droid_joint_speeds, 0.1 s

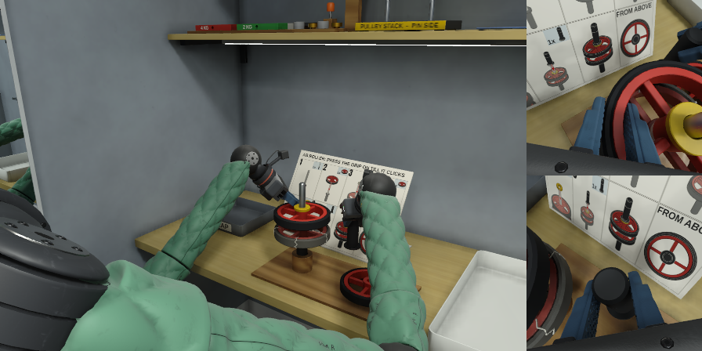R joints 54 16 -44 76 -123 64 -16, 1014 18 160, 43 56 -71, 79 -62 -1, 31. L joints 36 2 1 92 28 -89 149, 966 182 185, 57 -44 -70, -62 -79 0, 21. Torso joints 779. Base. Camera 11 -597 680, 68 66 -31, 69 -72 -2

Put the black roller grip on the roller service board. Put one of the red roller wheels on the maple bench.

[-0.12, -0.01, -0.06, -0.11, -0.05, -0.20, -0.08, 1.00, 0.00, 0.00, 0.00, 0.00, 0.00, 0.00, 0.00, 0.99, 0.000, 0.000, 0.000, 0.00]
